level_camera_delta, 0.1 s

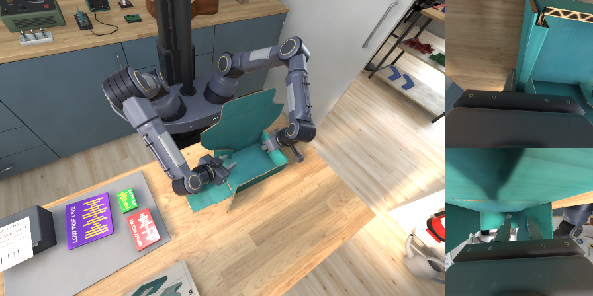R 95 673 404, 65 41 64, -72 5 69, 35. L 258 689 496, -21 91 35, -85 0 -52, 14. Base. Camera 714, 8 82 57, 99 -10 0

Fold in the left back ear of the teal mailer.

R490489460474500498501 L499506501503499502499 B500500500
